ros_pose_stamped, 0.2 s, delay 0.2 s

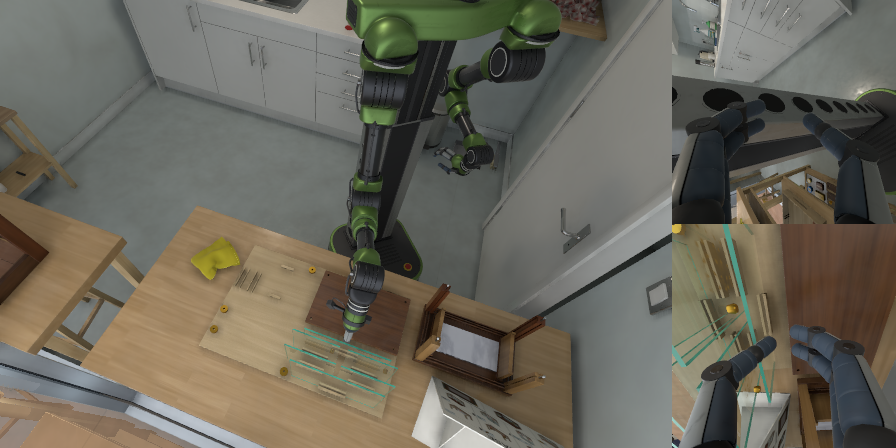R 551 -449 981, 0 0 -100, -77 64 0, 15, tips 0 -17 145, 12 15 146, -12 15 146. L -12 188 953, -84 -21 -50, 42 33 -84, 41, tips 0 30 146, 12 -29 146, -12 -29 147. Base. Camera 815 -663 2038, -50 24 -83, 34 94 6
right_pose: {position: {x: 0.5512, y: -0.4491, z: 0.9809}, orientation: {x: -0.426, y: 0.905, z: 0.000, w: 0.001}}
right_gripper: {position: 0.0151}
right_thumb: {thumb_x: 0.0000, thumb_y: -0.0170, thumb_z: 0.1450}
right_index: {index_x: 0.0115, index_y: 0.0149, index_z: 0.1464}
right_middle: {middle_x: -0.0115, middle_y: 0.0154, middle_z: 0.1462}
left_pose: {position: {x: -0.0122, y: 0.1880, z: 0.9526}, orientation: {x: -0.457, y: -0.736, z: 0.357, w: 0.349}}
left_gripper: {position: 0.0414}
left_thumb: {thumb_x: 0.0000, thumb_y: 0.0299, thumb_z: 0.1457}
left_index: {index_x: 0.0115, index_y: -0.0285, index_z: 0.1462}
left_middle: {middle_x: -0.0115, middle_y: -0.0287, middle_z: 0.1466}
base: {forward: 0.0000, left: 0.0000, turn_left: 0.000}

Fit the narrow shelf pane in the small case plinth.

right_pose: {position: {x: 0.5790, y: -0.4713, z: 0.9656}, orientation: {x: -0.430, y: 0.903, z: -0.002, w: 0.004}}
right_gripper: {position: 0.0150}
right_thumb: {thumb_x: 0.0000, thumb_y: -0.0171, thumb_z: 0.1449}
right_index: {index_x: 0.0115, index_y: 0.0153, index_z: 0.1465}
right_middle: {middle_x: -0.0115, middle_y: 0.0149, middle_z: 0.1463}
left_pose: {position: {x: -0.0123, y: 0.1879, z: 0.9526}, orientation: {x: -0.457, y: -0.737, z: 0.356, w: 0.349}}
left_gripper: {position: 0.0409}
left_thumb: {thumb_x: 0.0000, thumb_y: 0.0297, thumb_z: 0.1457}
left_index: {index_x: 0.0115, index_y: -0.0286, index_z: 0.1461}
left_middle: {middle_x: -0.0115, middle_y: -0.0284, middle_z: 0.1465}
